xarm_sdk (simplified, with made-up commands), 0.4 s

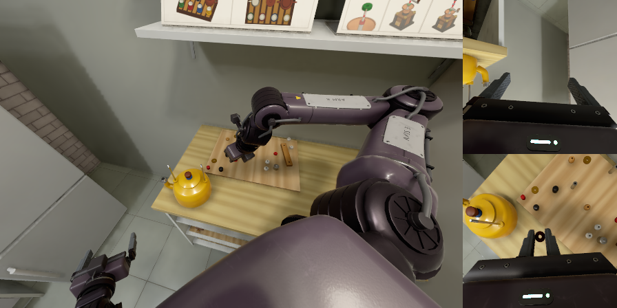R 426 -281 199, 43 -1 -90, -2 -100 0, 19. L 426 201 86, 88 -9 -47, 16 98 9, 110. Base. Head -35 48. Camera 117 -47 649, 55 -38 -74, -57 -82 0
right.set_servo_cartesian([426.0, -281.4, 198.7, 180.0, -25.6, -1.3])
right.set_gripper_position(143)
left.set_servo_cartesian([426.3, 201.3, 85.6, 168.7, 61.2, 161.1])
left.set_gripper_position(850)
base.move(0.0, 0.0, 0.0)
head.move(-35.1, 48.0)

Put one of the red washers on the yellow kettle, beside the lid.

right.set_servo_cartesian([464.7, -198.8, 228.4, 180.1, -26.2, 13.3])
right.set_gripper_position(120)
left.set_servo_cartesian([426.5, 201.9, 85.3, 168.6, 61.2, 161.0])
base.move(-0.1, -0.1, 0.0)
head.move(-35.0, 47.9)
